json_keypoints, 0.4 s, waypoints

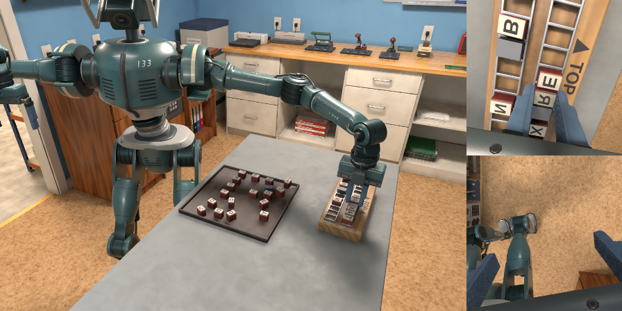R 270 -310 1076, 0 0 -100, 0 -100 0, 110. L 357 696 919, -1 0 -100, 41 91 0, 23. Base. Camera 1123 431 1488, -86 -8 -50, -9 100 -1
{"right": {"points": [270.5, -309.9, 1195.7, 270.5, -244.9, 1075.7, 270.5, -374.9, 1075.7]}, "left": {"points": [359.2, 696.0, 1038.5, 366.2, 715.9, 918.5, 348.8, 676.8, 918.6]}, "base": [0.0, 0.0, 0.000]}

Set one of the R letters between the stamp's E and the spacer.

{"right": {"points": [270.6, -309.6, 1195.7, 270.6, -244.6, 1075.7, 270.5, -374.6, 1075.7]}, "left": {"points": [359.2, 696.0, 1038.4, 369.0, 722.8, 918.3, 345.9, 669.8, 918.5]}, "base": [-0.2, 0.1, 0.000]}
